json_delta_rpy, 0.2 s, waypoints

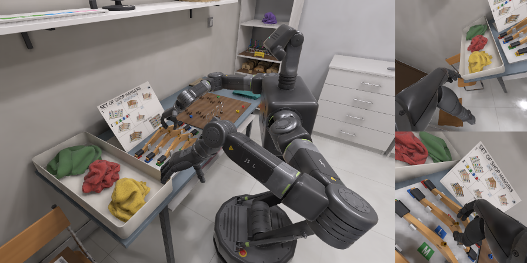R 548 -106 149, -2 -11 -99, 98 -19 1, 34, tips 15 22 124, 24 71 126, 6 72 126, -10 40 66, -22 39 60. L 356 382 294, 0 0 -100, -100 0 0, 96, tips 15 12 123, 21 -106 124, 4 -106 125, -13 -107 122, -28 -104 102. Base. Camera 234 851 806, 14 -81 -57, -99 -17 0

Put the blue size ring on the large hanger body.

{"right": {"position": {"x": -6.6, "y": -55.7, "z": -11.6}, "rotation": {"roll": 1.1, "pitch": 0.0, "yaw": 2.5}, "thumb": {"thumb_x": 0.0, "thumb_y": -0.4, "thumb_z": -0.1}, "middle": {"middle_x": 0.0, "middle_y": -0.1, "middle_z": 0.0}, "ring": {"ring_x": 0.0, "ring_y": 0.0, "ring_z": 0.1}, "little": {"little_x": 0.5, "little_y": 0.8, "little_z": -0.3}}, "left": {"position": {"x": 0.0, "y": 0.1, "z": 0.1}}, "base": {"forward": -0.1, "left": 0.0, "turn_left": 0.0}}
